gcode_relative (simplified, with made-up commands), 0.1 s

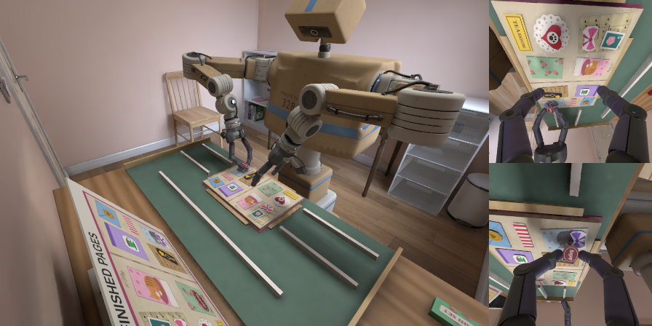R 283 -114 59, -1 42 -91, -100 -3 0, 23, tips 0 -20 146, 0 20 147. L 340 50 105, 10 -41 -90, 99 7 8, 85, tips 0 51 146, 0 -50 146. Base. Camera 798 448 524, -58 -63 -52, -74 67 2

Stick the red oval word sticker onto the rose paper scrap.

T1 G91 G1 X-0.6 Y21.6 Z-0.5 A-0.1 B0.3 C0.5 S8.3
T2 G91 G1 X0.2 Y14.8 Z4.4 A-0.2 B0.8 C-0.9 S85.1
